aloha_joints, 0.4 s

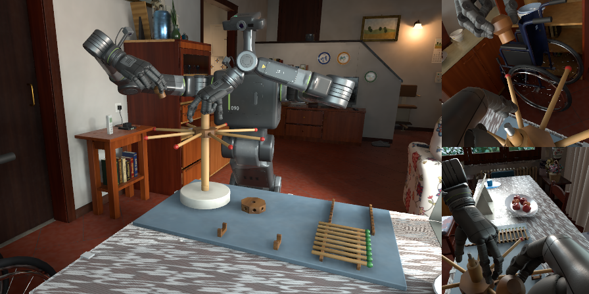R joints 99 44 -68 64 136 -94 -13, 489 -202 409, -51 40 -76, 53 84 8, 29, tips 15 25 125, 24 70 125, 6 69 125, -10 43 56, -22 42 51. L joints 96 26 -73 105 88 -65 39, 425 -62 315, -20 -23 -95, -68 73 -3, 95, tips 15 9 124, 23 -101 126, 6 -102 125, -10 -40 66, -21 -39 59. Torso joints 271. Base. Camera 1423 279 476, -93 -27 -24, -28 96 1
[1.667, 0.457, -1.281, 1.828, 1.530, -1.137, 0.683, 0.99, 0.015, 0.009, 0.124, 0.023, -0.101, 0.126, 0.006, -0.102, 0.125, -0.010, -0.040, 0.066, -0.021, -0.039, 0.059, 1.722, 0.773, -1.191, 1.110, 2.374, -1.645, -0.222, 0.31, 0.015, 0.025, 0.125, 0.024, 0.070, 0.125, 0.006, 0.069, 0.125, -0.010, 0.043, 0.056, -0.022, 0.042, 0.051, 0.271, 0.000, 0.000, 0.000]

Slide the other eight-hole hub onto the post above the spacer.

[1.705, 0.505, -1.204, 1.780, 1.647, -1.205, 0.592, 0.99, 0.015, 0.009, 0.124, 0.023, -0.102, 0.126, 0.006, -0.102, 0.125, -0.010, -0.040, 0.066, -0.021, -0.039, 0.059, 1.722, 0.772, -1.191, 1.110, 2.373, -1.645, -0.221, 0.16, 0.016, 0.037, 0.122, 0.023, 0.064, 0.124, 0.006, 0.063, 0.123, -0.010, 0.043, 0.056, -0.022, 0.042, 0.051, 0.271, 0.000, 0.000, 0.000]
